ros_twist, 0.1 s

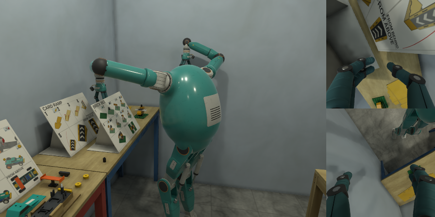R 294 -414 380, 0 1 -100, 0 100 1, 126, tips 0 -75 146, 12 74 147, -12 74 147. L 442 350 190, 1 0 -100, 100 9 1, 27, tips 0 23 146, 12 -21 147, -12 -21 147. Base. Camera -854 1237 568, 62 -74 -26, -76 -65 2

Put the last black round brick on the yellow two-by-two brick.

right_twist: {linear: {x: 0.000, y: 0.000, z: 0.000}, angular: {x: 0.00, y: 0.00, z: 0.00}}
right_gripper: {position: 0.126}
right_thumb: {thumb_x: 0.000, thumb_y: 0.000, thumb_z: 0.000}
right_index: {index_x: 0.000, index_y: 0.000, index_z: 0.000}
right_middle: {middle_x: 0.000, middle_y: 0.000, middle_z: 0.000}
left_twist: {linear: {x: -0.149, y: 0.251, z: -0.002}, angular: {x: 0.00, y: 0.03, z: 0.45}}
left_gripper: {position: 0.027}
left_thumb: {thumb_x: 0.000, thumb_y: 0.000, thumb_z: 0.000}
left_index: {index_x: 0.000, index_y: 0.000, index_z: 0.000}
left_middle: {middle_x: 0.000, middle_y: 0.000, middle_z: 0.000}
cmd_vel: {linear: {x: 0.000, y: 0.000}, angular: {z: 0.00}}
